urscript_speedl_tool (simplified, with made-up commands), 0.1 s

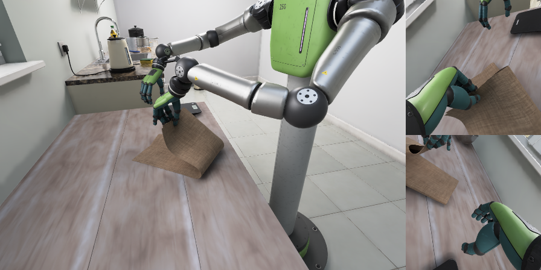R -235 331 997, 0 100 0, -54 0 -84, 66, tips 15 6 124, 21 87 125, 4 88 125, -12 88 122, -28 90 109. L -123 329 722, 7 100 7, 90 -3 -44, 0, tips 16 -37 125, 22 -49 125, 4 -46 125, -12 -47 122, -28 -90 109. Camera 472, -2 47 88, 100 4 0

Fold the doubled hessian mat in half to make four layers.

right: speedl(in_tool([0.000, 0.000, 0.000, 0.00, 0.00, 0.00]), a=5)
right: rq_move(78)
right: set_thumb([0.000, 0.000, 0.000])
right: set_index([0.000, 0.000, 0.000])
right: set_middle([0.000, 0.000, 0.000])
right: set_ring([0.000, 0.000, 0.000])
right: set_little([0.000, 0.000, 0.000])
left: speedl(in_tool([-0.011, -0.127, 0.135, 0.00, 0.00, 0.00]), a=5)
left: rq_move(255)
left: set_thumb([0.000, 0.000, 0.000])
left: set_index([0.000, 0.000, 0.000])
left: set_middle([0.000, 0.000, 0.000])
left: set_ring([0.000, 0.000, 0.000])
left: set_little([0.000, 0.000, 0.000])
